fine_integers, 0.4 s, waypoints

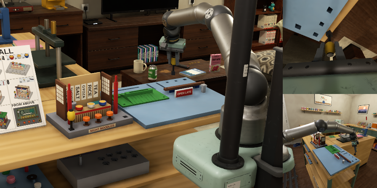R 767 -244 100, 21 -27 -94, 79 61 0, 24. Base. Camera -898 950 701, 80 -49 -35, -51 -86 4
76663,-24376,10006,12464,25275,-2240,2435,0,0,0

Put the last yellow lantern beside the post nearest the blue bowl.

65481,-13640,14028,10830,25983,-1896,1437,4,6,0
